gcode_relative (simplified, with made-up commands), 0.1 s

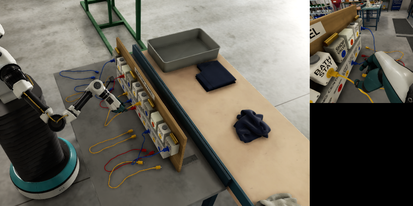R 467 -601 208, 62 -18 -77, -29 -96 0, 16, tips 15 25 125, 15 68 125, 7 44 74, -10 40 66, -21 39 60. Base. Camera -224 -1583 1506, 48 50 -72, 75 -66 4

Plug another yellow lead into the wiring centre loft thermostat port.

G91 G1 X-4.4 Y-7.2 Z-20.1 A-0.2 B-0.1 C0.3 S15.5
